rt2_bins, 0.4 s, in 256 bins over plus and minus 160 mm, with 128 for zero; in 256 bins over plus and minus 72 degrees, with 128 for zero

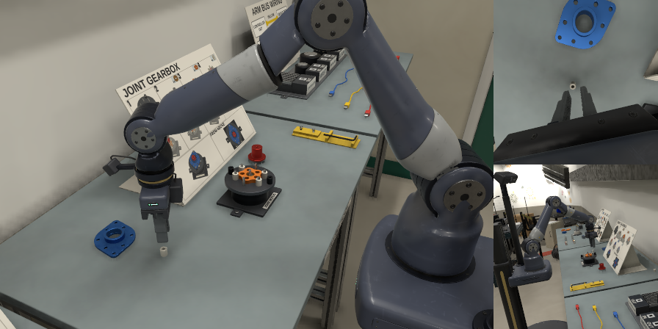R 542 196 56, 0 -1 -100, 48 -88 1, 21. Base. Camera 129 710 584, 36 -78 -51, -91 -41 0

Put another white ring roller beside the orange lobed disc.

0 129 132 122 129 128 129 207 128 128 128
